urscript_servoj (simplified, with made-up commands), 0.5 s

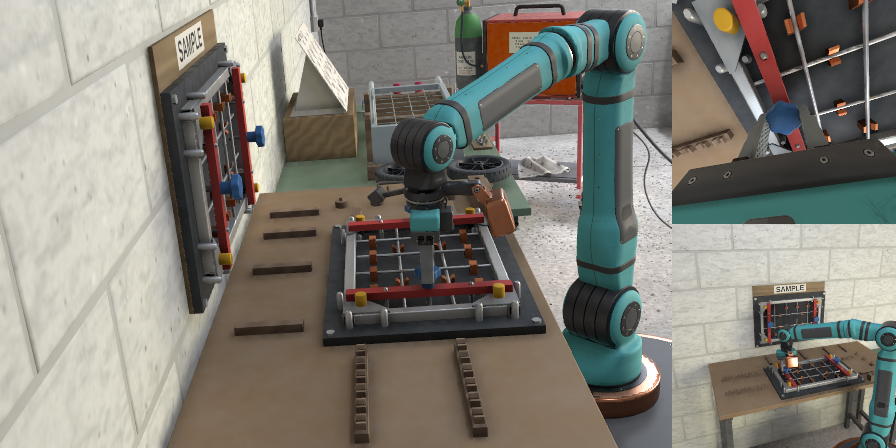R joints -48 -4 108 0 76 -131, 428 408 84, 0 0 -100, -1 -100 0, 40. Camera 380 1728 663, 14 -93 -34, -99 -12 -8
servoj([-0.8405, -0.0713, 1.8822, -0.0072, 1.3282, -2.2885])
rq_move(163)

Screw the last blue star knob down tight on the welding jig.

servoj([-0.8390, -0.0706, 1.8821, -0.0052, 1.3330, -1.5967])
rq_move(186)
